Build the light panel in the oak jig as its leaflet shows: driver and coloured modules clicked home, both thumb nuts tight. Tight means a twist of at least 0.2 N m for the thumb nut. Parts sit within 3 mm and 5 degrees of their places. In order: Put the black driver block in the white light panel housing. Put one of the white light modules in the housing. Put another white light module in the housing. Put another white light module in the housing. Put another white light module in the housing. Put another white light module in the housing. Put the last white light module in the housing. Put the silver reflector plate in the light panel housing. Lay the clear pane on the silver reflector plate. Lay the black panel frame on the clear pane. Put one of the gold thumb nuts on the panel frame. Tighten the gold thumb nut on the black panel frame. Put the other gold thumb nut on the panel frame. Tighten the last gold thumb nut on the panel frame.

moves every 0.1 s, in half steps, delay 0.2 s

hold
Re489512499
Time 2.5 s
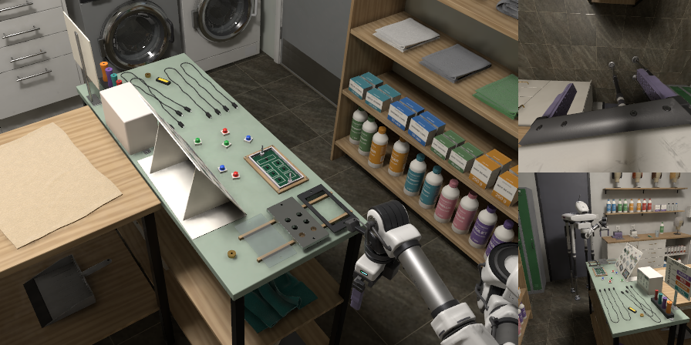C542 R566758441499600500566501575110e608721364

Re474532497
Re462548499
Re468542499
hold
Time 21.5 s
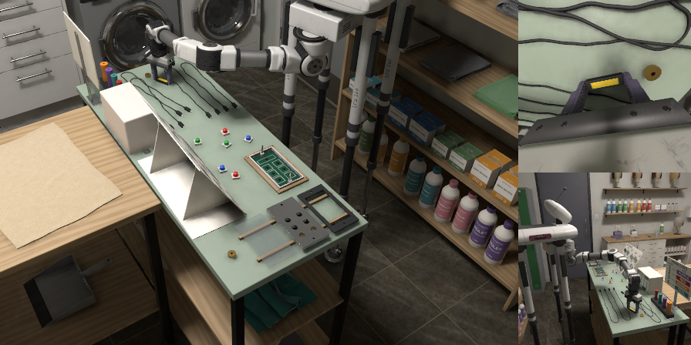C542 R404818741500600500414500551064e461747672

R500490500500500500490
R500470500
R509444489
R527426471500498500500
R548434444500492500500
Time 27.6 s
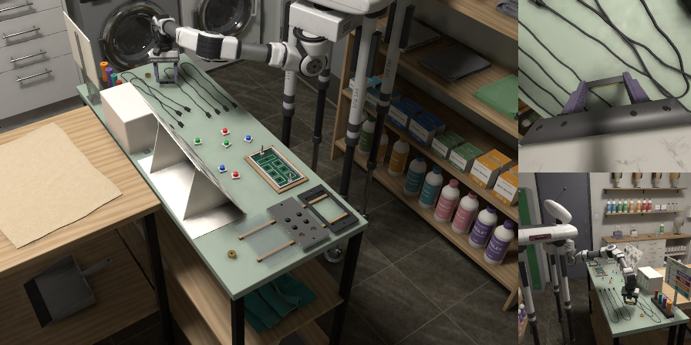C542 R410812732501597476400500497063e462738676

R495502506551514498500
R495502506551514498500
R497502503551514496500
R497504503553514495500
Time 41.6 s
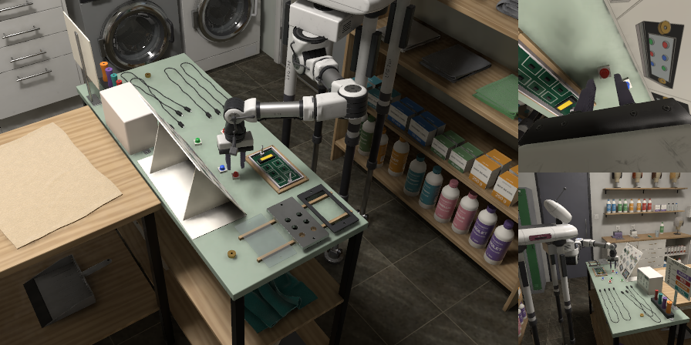C542 R485809598500600500402500480034e575744605

R500528500
R500524500
R500518500
hold
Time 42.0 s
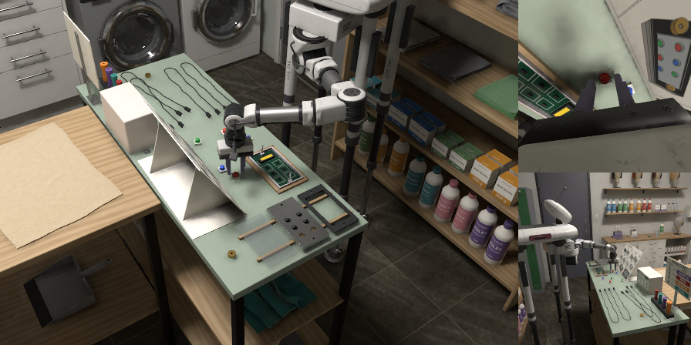C542 R485814598500600500402500481034e575747605

hold
R500500500
hold
R500500500500500500466
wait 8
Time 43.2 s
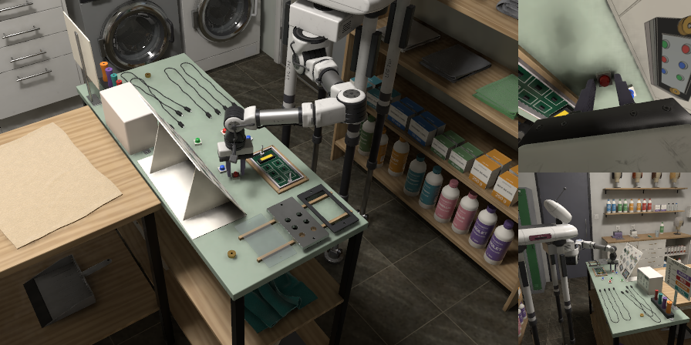C542 R485816598500600500402500481034e574748604

hold
hold
R500486500
R502466499
R514442498500494500500
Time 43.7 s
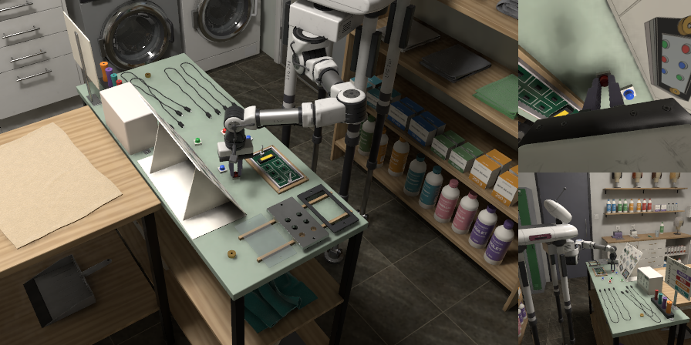C542 R485816598500600500402500481014e574748604

R530426497500488500500
R558438493500478500500
R585466492500468500500
R603488489500462500500
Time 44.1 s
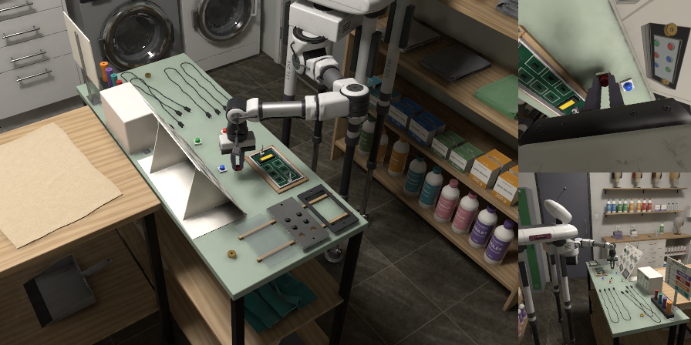C542 R487806598500600500403500477014e578743606

R607498488500460500500
R603508489501468498500
R595518491501478498500
R569530492499488498500
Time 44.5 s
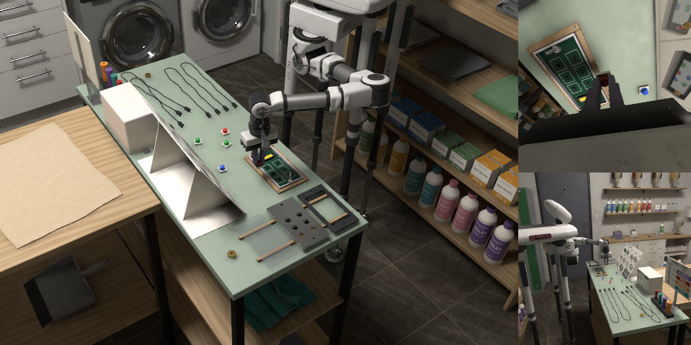C542 R506801595499600499411499454014e595739615

R536538496
R510530499500500500500
R502514499
hold
